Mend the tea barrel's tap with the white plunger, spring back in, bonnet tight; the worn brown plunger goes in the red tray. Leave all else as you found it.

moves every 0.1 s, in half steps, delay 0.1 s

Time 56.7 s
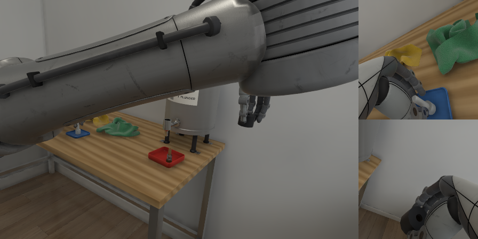C516 R552534401500600500568500573036t515526634i526578635m507577635r489573632e519487296 L386588499500600500485500401019t516467634i525432635m507432635r489431631e294531469

Rt497533489 Lm500505500r500505500
Rt497533489 Lt501495500i500504500m500505500r500505500
Rt497533489m500489497 Lt501495500i500504500m500505500r500505500
Rt497533489 Li500504500m500505500r500505500
Rt497533489 Lt500501500i500505500m500501500r500505500
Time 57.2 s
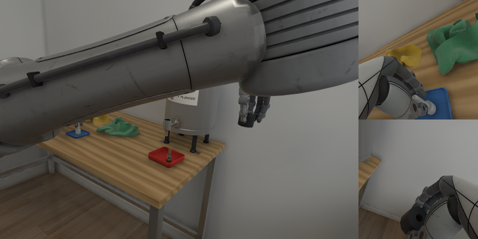C516 R552534401500600500568500573036t515526634i526578635m507577635r489573632e519487296 L386588499500600500485500401006t517461635i525438635m507438636r489439632e294531469

Rt497532489 Li500505500m500500499r500505500
Rt497532489 Li500505500
Rt497532489 Lt501495499i500500499m500502499r500503500
Rt497532489 Lt501491498i499501499m500503499
Rt497532489 Lt501492498i499500499
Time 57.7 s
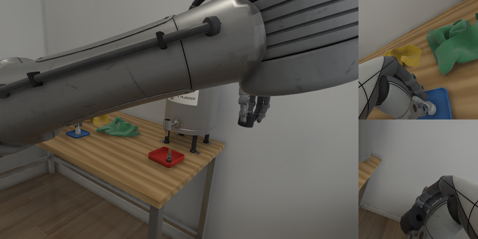C516 R552535401500600500568500573036t515526634i526578635m507578635r489573632e519487296 L386588499500600500485500401005t517462635i525441635m507439635r489445632e294531469

Rt497532489 L497494499t500495498i499502499
Rt497532489 L497474499t500496499
Rt497532489 L499450498t500496499i500503499
Rt497532489 L501434497
Rt497532489 L505428496500502500500
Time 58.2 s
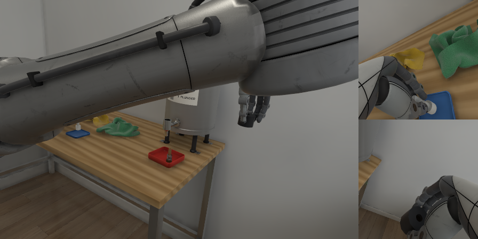C516 R552534401500600500568500573036t515526634i526578635m507578635r489573632e519487296 L385579499500600500485500401004t517461634i525441635m507439635r489446632e293526469

Rt497532489 L530432488500506500500
Rt498532489 L559444479500510500500
Rt498532490 L582456472500514500500
Rt498532490 L591462468501518502500
Rt498532489 L594466464500518500500
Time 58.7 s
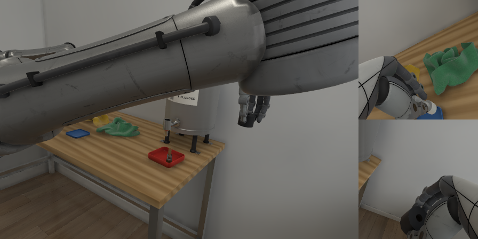C516 R552535401500600499568500573036t514526634i526578635m507577635r489573632e519487296 L402565493500600500474500403004t517461634i525441635m507439635r489446632e309524475

Rt498532489 L594466464500518500500
Rt498532489 L592466465500518500500
Rt498532489 L593466467501516497500
Rt498532489 L593466467501516497500
Rt498532489 L593466467500518500500e597496503
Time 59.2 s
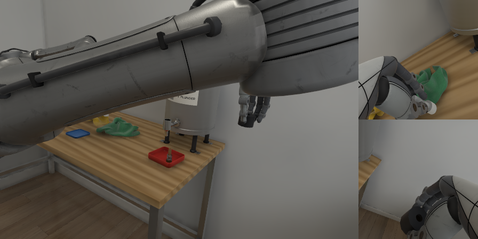C516 R552535401500600500568500573036t515526634i526578635m507577635r489573632e519487296 L426557485500600500461500408004t517461634i525441635m507439635r489446632e329524479

Rt498532489 L592466465500518500500t500495499m500504499e594494498
Rt498532489e500498504 L592468465501518497500t500494499e590492493
Rt498532489 L593466467501518497500t500494498
Rt498532489 L593464467501518497500t500494498
Rt498532489 L591468468501516497500t500494498
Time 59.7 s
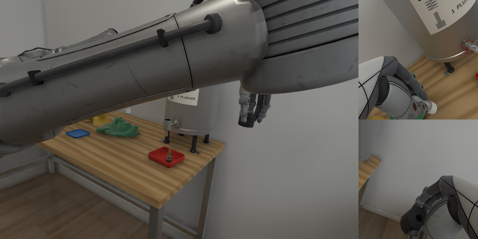C516 R552535400500600500568500573036t515526634i526578635m507577635r489573632e519487296 L455547475499600500444499417004t517460634i525441635m507439636r489446632e359519477

Rt498532489 L593472467501516497500
Rt498532489 L593478467501518497500
Rt498532489 L595484466501518497500e581498466
Rt498532489 L593492467501518497500e584502462
Rt498532489 L589498469501516497500e574502460
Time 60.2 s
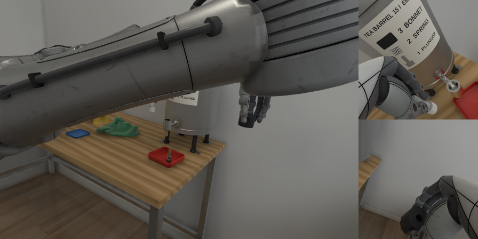C516 R552535400500600500568500573036t515526634i526578635m507577635r489573632e519487296 L482542466499600500431499427004t517460634i525441635m507439636r489446632e383515468

Rt498532489 L570500476501512497500e561502465
Rt498532489 L549502481501508497500e544504472
Rt498532489 L523498492500504496500
Rt499532489 L504498498
Rt499532489 L495498503501500497500t500495499i499502500m499504498
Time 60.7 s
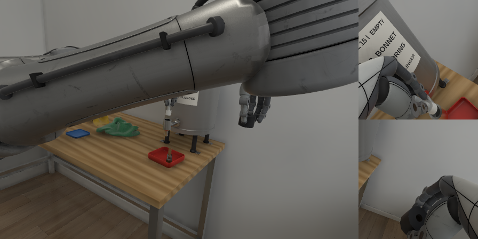C516 R553535400500600500568500573036t515526634i526578635m507577635r489573632e519487296 L494543462499600500426499432004t517460634i525441635m507439636r489446632e392515463

Rt499532489 L496498502t500496499i499501500
Rt499532489 L498502501t500496499
Rt499532489 L496514502t500496498
Rt499532490 L494526505t500496499i500502499m500503499
Rt499532490 L494526505
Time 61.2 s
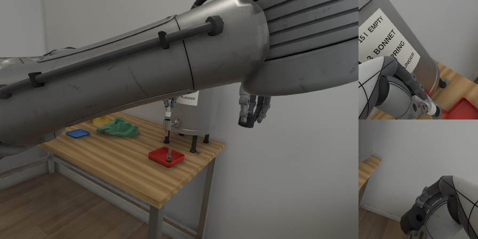C516 R552535400500600500568500573036t515526634i526578635m507577635r489573632e519487296 L494545462500600500426500432004t517461634i525441636m506440635r489446632e392516463

Rt499532489 L495522503
Rt499532489 L496522500t500495499i500501500
Rt499532490 L497524499t500495499
Rt499532490 L498528496t500495499
Rt499532489 L498528496t499496498
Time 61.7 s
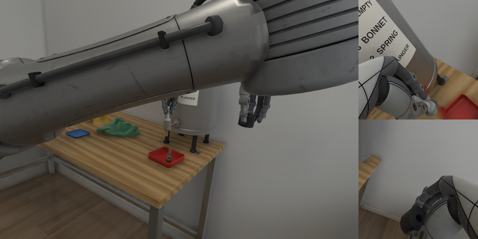C516 R552535400500600500568500573036t514526634i526578635m507577635r489573632e519487296 L493553463500600500426500432004t517461635i525441636m506440636r489446632e390521464

Rt499532489 L497518499t499496498
Rt499532490 Lt499496498
Rt499532490 Lt499496499
Rt499532489 Lt499495499
Rt499532490 Lt500497499m500502499
Rt499531490 Lt500499500i500501500m500501500
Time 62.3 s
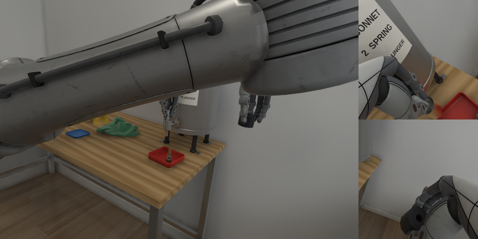C516 R552535400500600500568500573036t514526634i526578635m507577635r489573632e519487296 L493555463500600500426500432004t517461634i525441636m506440636r489446632e390522464

Rt499531490 L496498500t500501500i500499500m500499500
Rt499531490 Lr500499500
Rt499531490 L497494499t500501500i500498500m500499500r500498500
Rt499531490 L497474499i500498500m500499500
Rt499531490 L498452496t500503500i500497500m500496500r500496500
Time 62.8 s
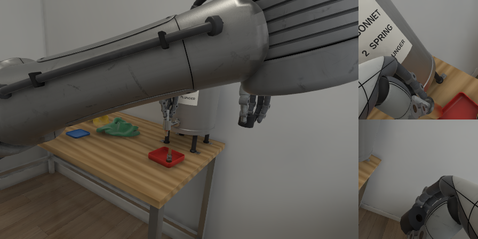C516 R552535401500600500568500573036t514526634i526578635m507577635r489573632e519487296 L493555463500600500426500432007t516463634i525439636m506439636r489444632e390522464

Rt499531490 L500444482500508500500t499506500i500492500m500492500r500492500
Rt499531490 L505450464500516500500t499509500i500489500m500490500r500485500
Rt500531490 L512470446500526500500t498511500i500488500m500489500r500489499e518500487
Rt500531490 L515492433500532500500t499509500i500490500m500491500r500486500
Rt500531490 L516516431500534500500
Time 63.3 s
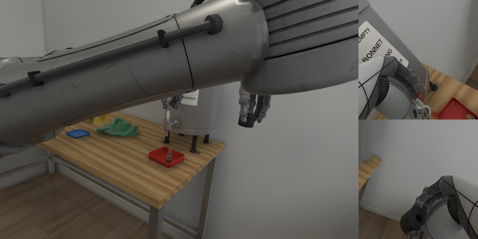C516 R552535400500600500568500573036t514526634i526578635m507577635r489573632e519487296 L496544452500600501415500447033t514475634i525425636m506425636r489428631e394517462

Rt500531490 L512536437499534498500t500502500
Rt500531490 L506566462499526498500
Rt500531490 L501590484497518499500
Rt500531490 L498598496497514499500e493570503
Rt500531490 L498594501500512500500e491572500
